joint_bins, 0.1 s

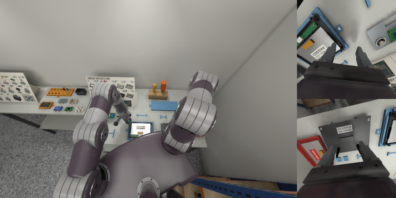R joints 53 6 83 99 -1 -8 -26, 163 -327 118, 0 0 -100, 44 90 0, 76. L joints -31 72 -1 102 1 7 -42, 386 -8 68, 0 0 -100, 95 30 0, 62. Torso joints 886. Base. Camera 6 -31 929, 50 -23 -84, -41 -91 0

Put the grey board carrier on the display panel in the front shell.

128 128 128 128 128 128 128 207 133 130 126 123 130 134 105 169 128 128 128 128
